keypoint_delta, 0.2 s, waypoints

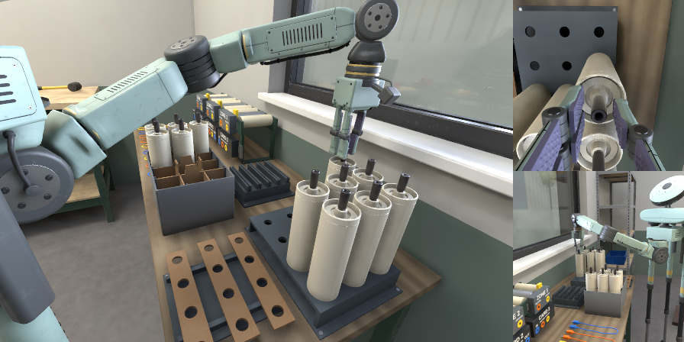R 210 184 514, 0 100 0, 89 0 45, 28. Base. Camera 403, 2 44 90, 100 -5 0

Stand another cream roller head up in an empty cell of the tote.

R500512499501500500501500500 B500500500
